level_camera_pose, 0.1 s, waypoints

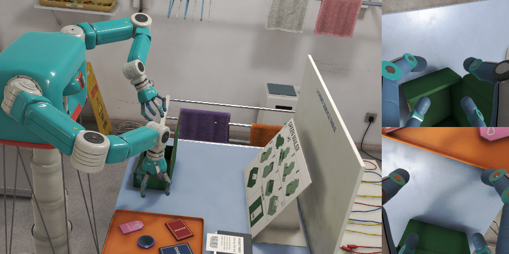R -44 990 1321, 0 100 0, -86 0 52, 103, tips 0 -58 123, 58 0 123, 0 58 123, -59 0 123. L -58 922 1729, 50 86 -7, 72 -37 59, 58, tips 0 36 123, 36 0 123, 0 -36 123, -36 0 123. Base. Camera 1087, 4 49 87, 100 -9 0
R489748580500600500414500552103t500500500i500500500m500500500r500500500 L485731682550586493572463559058t500500500i500500500m500500500r500500500 B500500500

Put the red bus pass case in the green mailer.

R503752563500600500407500536103 L485731682550586493572463559059m500499500 B499500500
